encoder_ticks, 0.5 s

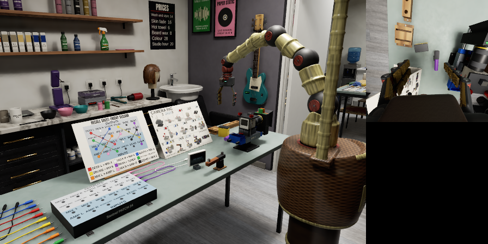R joints 21 30 18 68 0 64 64, 684 -247 255, -1 1 -100, -100 -10 1, 94. Torso joints 238. Base. Camera -240 1340 629, 61 -74 -27, -77 -64 -1
2285,2388,2256,2821,2050,2779,2771,94,238,0,0,2048

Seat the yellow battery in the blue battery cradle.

2295,2496,2275,2763,2043,2703,2722,94,238,0,0,2048
